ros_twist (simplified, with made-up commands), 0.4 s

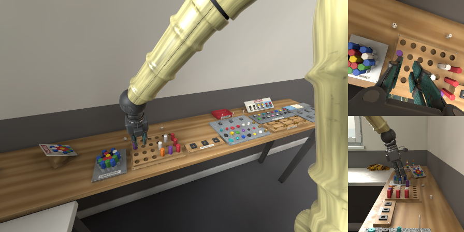R 612 52 103, 29 5 -96, 14 -99 -1, 26. Camera 138 -17 511, 83 -16 -53, -19 -98 0

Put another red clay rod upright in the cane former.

twist: {linear: {x: 0.044, y: -0.200, z: -0.001}, angular: {x: -0.01, y: -0.01, z: -0.01}}
gripper: {position: 0.026}
